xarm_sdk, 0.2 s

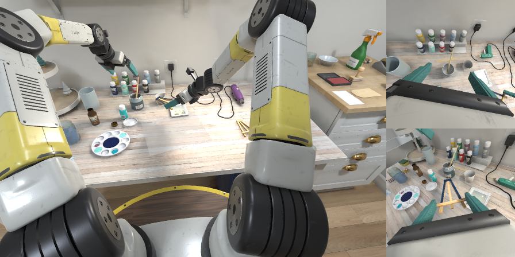R 754 -18 902, 50 60 -62, 77 -63 1, 83. L 881 207 1005, 58 -19 -79, -31 -95 0, 110. Camera -50 -10 1411, 76 -10 -65, -13 -99 0
right.set_servo_cartesian([753.7, -18.2, 901.8, 179.5, -51.4, 51.1])
right.set_gripper_position(640)
left.set_servo_cartesian([881.0, 206.7, 1005.3, 179.8, -37.4, -17.7])
left.set_gripper_position(847)

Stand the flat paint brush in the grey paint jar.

right.set_servo_cartesian([709.2, -4.3, 889.1, 179.8, -51.4, 51.1])
right.set_gripper_position(564)
left.set_gripper_position(850)
